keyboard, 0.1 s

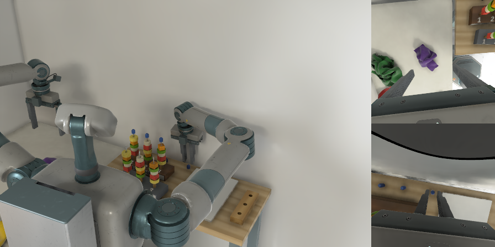R 21 1038 1540, 7 98 16, 90 0 -44, 26. L -556 861 1491, 0 100 0, 92 0 -40, 128. Base. Camera 1090, 0 49 87, 100 -1 0

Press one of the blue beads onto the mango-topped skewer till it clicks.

R> f9
